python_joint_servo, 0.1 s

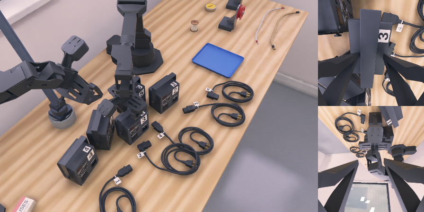R joints 60 3 69 12 68 -24, 271 -25 362, 15 65 -75, -99 14 -7, 48. L joints 60 17 87 -1 76 -38, 282 94 126, 1 0 -100, 99 -14 1, 47. Camera 700 -362 928, -34 53 -78, 84 54 0
right.servo_j([1.048, 0.054, 1.211, 0.213, 1.181, -0.419])
right.gripper.move(0.048)
left.servo_j([1.043, 0.289, 1.514, -0.013, 1.331, -0.665])
left.gripper.move(0.047)

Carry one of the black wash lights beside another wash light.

right.servo_j([1.049, 0.054, 1.215, 0.212, 1.174, -0.419])
right.gripper.move(0.055)
left.servo_j([1.044, 0.289, 1.502, -0.007, 1.362, -0.671])
left.gripper.move(0.044)
